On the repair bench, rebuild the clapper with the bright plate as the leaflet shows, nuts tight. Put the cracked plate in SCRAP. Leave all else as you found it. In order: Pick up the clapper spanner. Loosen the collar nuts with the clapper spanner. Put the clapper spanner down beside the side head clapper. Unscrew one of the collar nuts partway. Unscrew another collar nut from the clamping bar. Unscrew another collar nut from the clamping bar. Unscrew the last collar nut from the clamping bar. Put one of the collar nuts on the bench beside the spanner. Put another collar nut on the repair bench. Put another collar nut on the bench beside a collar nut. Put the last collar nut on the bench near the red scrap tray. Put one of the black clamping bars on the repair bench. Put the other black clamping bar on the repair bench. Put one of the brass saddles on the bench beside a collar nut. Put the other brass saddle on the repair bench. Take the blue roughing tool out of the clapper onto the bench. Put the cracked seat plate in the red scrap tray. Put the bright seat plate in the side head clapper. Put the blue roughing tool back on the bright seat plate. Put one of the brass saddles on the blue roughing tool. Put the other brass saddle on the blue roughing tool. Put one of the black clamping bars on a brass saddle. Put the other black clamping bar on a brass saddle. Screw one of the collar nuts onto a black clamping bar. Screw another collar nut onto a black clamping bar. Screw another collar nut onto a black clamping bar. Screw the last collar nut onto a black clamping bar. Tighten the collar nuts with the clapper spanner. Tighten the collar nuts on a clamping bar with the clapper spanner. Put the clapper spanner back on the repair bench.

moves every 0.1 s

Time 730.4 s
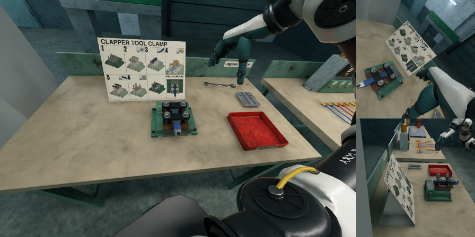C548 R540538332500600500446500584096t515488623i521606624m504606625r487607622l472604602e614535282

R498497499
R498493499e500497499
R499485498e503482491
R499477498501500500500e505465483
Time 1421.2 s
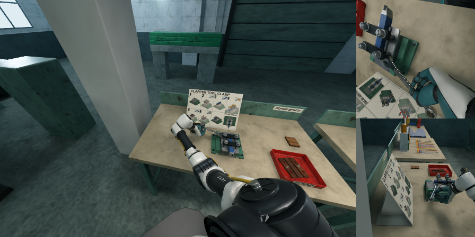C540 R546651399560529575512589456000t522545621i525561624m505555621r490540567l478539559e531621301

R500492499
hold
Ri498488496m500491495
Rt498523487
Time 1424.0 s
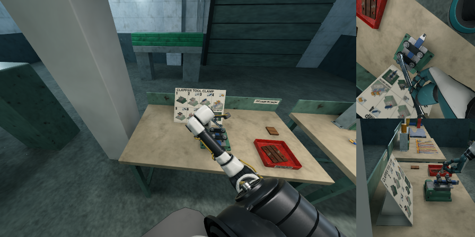C540 R547619390519523595510596475000t527548620i525566625m506549617r490540567l478539559e566621294

hold
hold
hold
hold
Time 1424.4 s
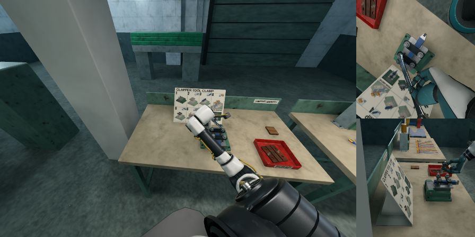C540 R547620390520523595510596475000t527548620i525566625m506549617r490540567l478539559e567620292

hold
R496501493501497500500
R492507489501494501500
R486515483501489502500
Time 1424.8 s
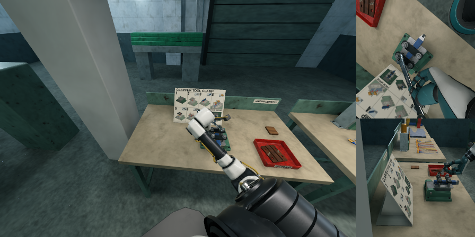C540 R546621388516523596511596476000t527548620i525566625m506549617r490540567l478539559e568621291

R482520479501485502500
R485523481501486501500
R492520487501491501500
R498515495
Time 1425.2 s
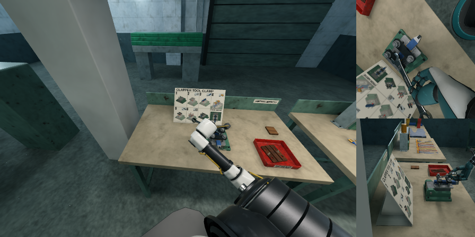C540 R540630382499521598512597479000t527548620i526564625m506551618r490540567l478539559e575622281

R500510499
Rm499492495
R500501500
Ri498489497
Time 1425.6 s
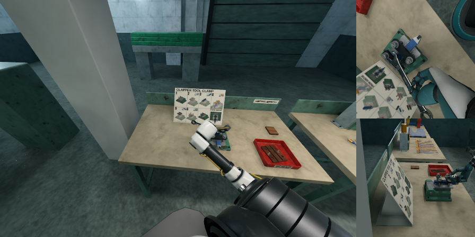C540 R541632382499521598512597479000t527547620i526563625m508553619r490540567l478539559e576623280

Rm498490494
Ri499490497m498492495
hold
hold
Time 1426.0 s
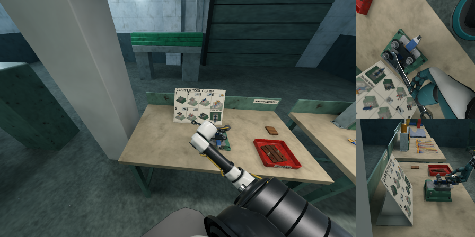C540 R541632382499521598512597479000t527547620i526563625m508553619r490540567l478539559e576622280

hold
hold
R498499500
hold
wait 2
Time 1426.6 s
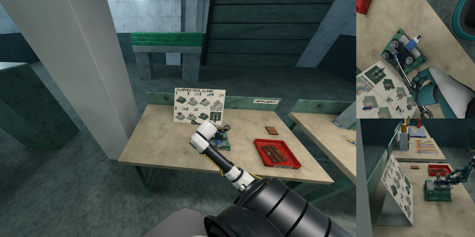C540 R540633382499521598512597479000t527547620i526563625m508553619r490540567l478539559e576623280

R499499500498497496500
R499500501496495492500
R501501503494494490500
R504502503494494490500
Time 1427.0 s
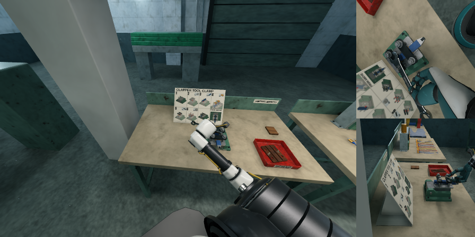C540 R541633383495527596523594475000t527547620i526563625m508553619r490540567l478539559e574623281

R508502504
R511503503
R512503503
R513504502
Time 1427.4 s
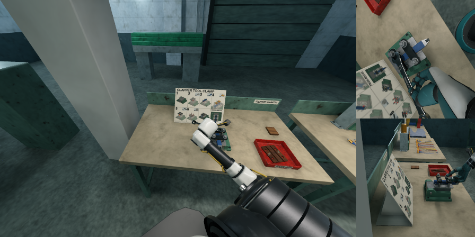C540 R544634385493529596527593474000t525544621i525562625m507551618r490540567l478539559e579621283

hold
R510504500499501498500
Ri500494498
hold
hold
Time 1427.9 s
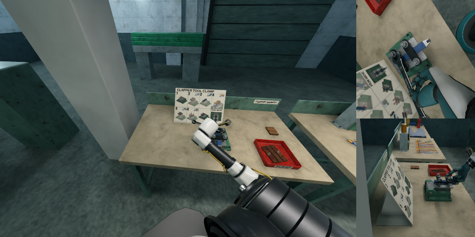C540 R544634385492529596527593474000t523542621i525562625m507551618r490540567l478539559e580620283

R507502499
R505501499
R502500498
R499498497
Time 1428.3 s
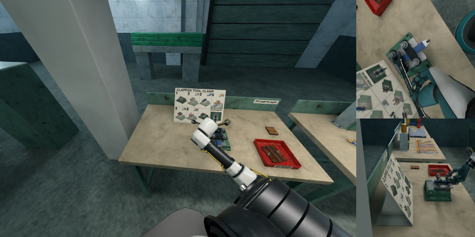C540 R543634385493529595527593474000t523543621i526563625m507552619r490540567l478539559e578620283

R497495497
R496491497
R494489496
R493488496
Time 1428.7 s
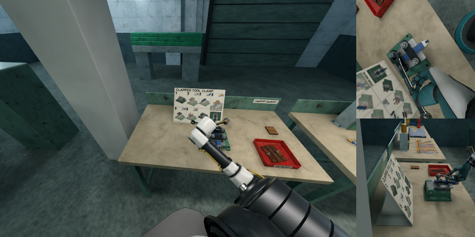C540 R541631383494530595527592473000t523545620i527565625m508554619r490540567l478539559e574622283

R493490497
R495492498
R497495499
hold
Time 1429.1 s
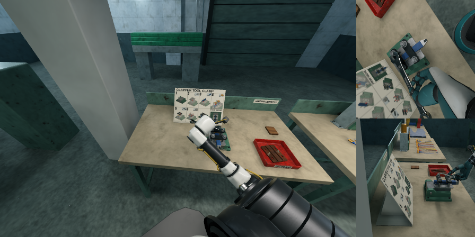C540 R540629383494529595528592473000t523545620i527565625m508554619r490540567l478539559e572623284

hold
R499498499
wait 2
R498499499502500499500
R498500499504499498500
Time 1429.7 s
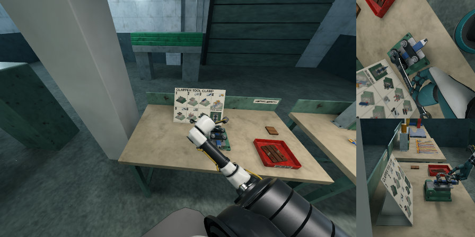C540 R540629383494528596528593475000t523545620i527565625m508554619r490540567l478539559e572623284

R499503498507499497500
R499504497508499496500
R500506497507499497500
R500506498505499498500
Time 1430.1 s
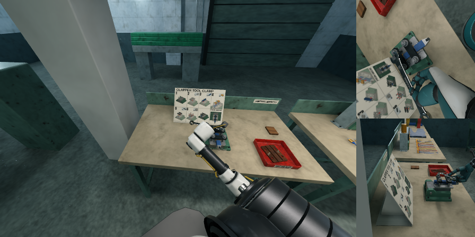C540 R540631383493520598532593484000t523545620i527565625m508554620r490540567l478539559e570626278

R500505499503500499500
R500503500
hold
hold
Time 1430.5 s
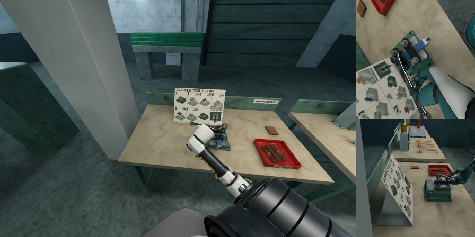C540 R540633383494518598532593485000t523545620i527565625m508554620r490540567l478539559e570627277

hold
R499499499499500499500
R499499499498499499500
R500500499496498499500
R501501499494497499500
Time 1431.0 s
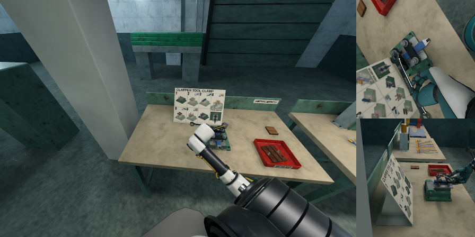C540 R540633383492522597533593482000t523545620i527565625m508554620r490540567l478539559e571626277

R503502500494498498500
R504501501495499499500
R504501501497499499500
R504500501
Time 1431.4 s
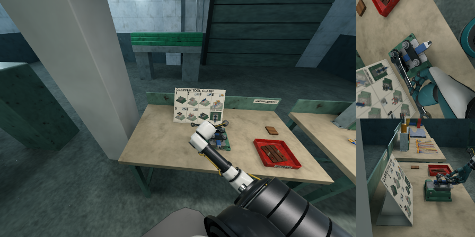C540 R542635383490528596535591477000t523545620i527565625m508554619r490540567l478539559e574624280

R504500501
R504499501
R503499500
hold
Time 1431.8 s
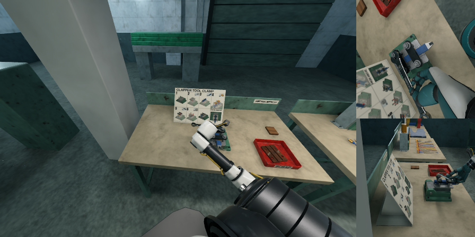C540 R543635384490528596535591477000t523545620i527565625m508554619r490540567l478539559e576622280

R500499499
hold
hold
R500498500
R502499500
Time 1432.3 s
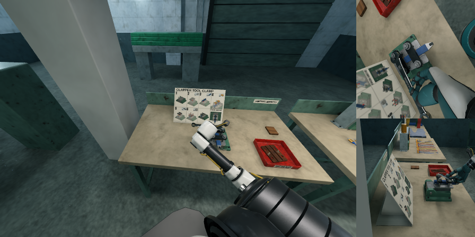C540 R543635383490528596535591477000t523545620i527565625m508554620r490540567l478539559e576622280

R504500501
R505501501
R506500501
R505500501i499492498
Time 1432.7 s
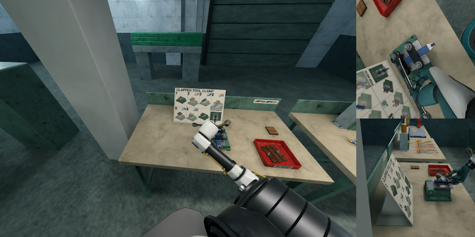C540 R545636384490528596535591477000t523545621i527565625m508554619r490540567l478539559e579620281

Ri499493498
hold
Ri499494498
hold
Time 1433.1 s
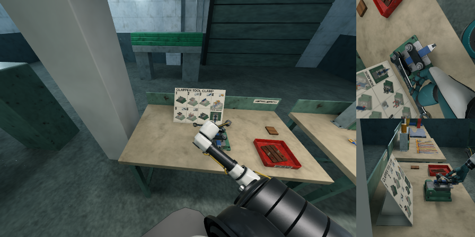C540 R546636384490528596535591477000t523545620i527565625m508554620r490540567l478539559e580620281

hold
R499498502501503500500
R498498506501507500500
R497498512500512500500
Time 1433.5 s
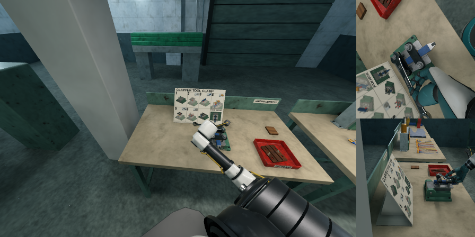C540 R546636386496527596534591476000t523546620i527565625m508554620r490540567l478539559e576622281

R497499517500515500500
R497499519500518500500
R498499519500518500500
R499498520500519500500
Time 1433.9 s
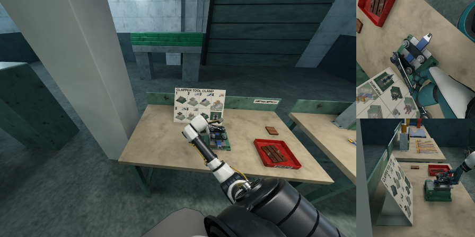C540 R546636394518528594527591468000t523546620i527565625m508554620r490540567l478539559e558626288

R501497520501519499500
R502497519501518499500
R503497517501516500500
R504497515501514500500
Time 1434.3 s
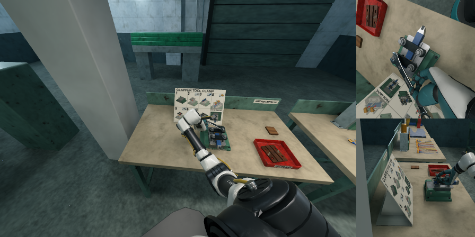C540 R548636401540528588519591463000t524546620i527566625m508555620r490540567l478539559e544624298

R504497514501512500500
R504497511501509500500
R503497508501506500500
R502497505501503500500
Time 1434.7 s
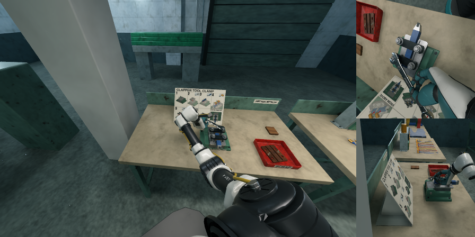C540 R549636404550528582514591461000t524547620i527566625m508555620r490540567l478539559e539620303

hold
R502496502
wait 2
R503497504501502500500
R504497507501504500500
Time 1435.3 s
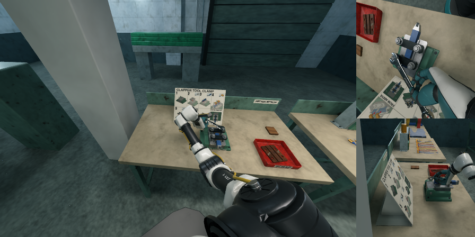C540 R549636404551528582514591460000t524547620i527566625m508555620r490540567l478539559e538619304

R505496509501506500500m498492496
R505497508501506499500i499493498
R504496506i499494498
hold
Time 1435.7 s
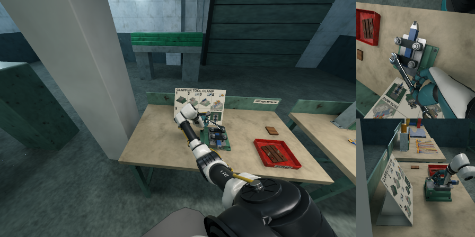C540 R550637406557528577511591459000t523548619i527567625m508557620r490540567l478539559e535616307

R503496502501500500500t495517490
Rt495516491
hold
R503497503501501500500
R505497505501503500500
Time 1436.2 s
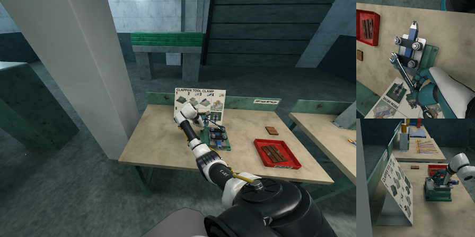C540 R550636406557528577510591459000t523549619i527568625m508557620r490540567l478539559e535616308

R506497507501505499500
R506497508501506499500
R506497507501505500500
hold
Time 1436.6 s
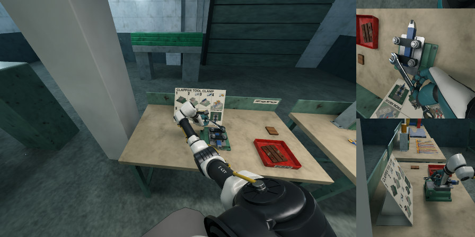C540 R552637408563528572507591459000t523549619i527568625m508557620r490540567l478539559e532612311

hold
hold
hold
R505497504501501499500
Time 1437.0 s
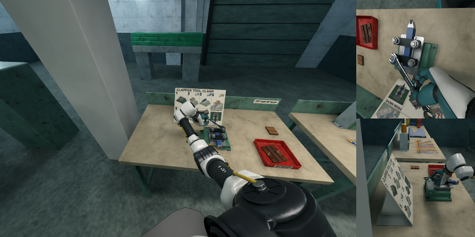C540 R552636409564528572507591459000t523550619i527568625m508558620r490540567l478539559e532612312

R506497505501502499500
R507496506501503499500
R507496506501503500500
R507496506
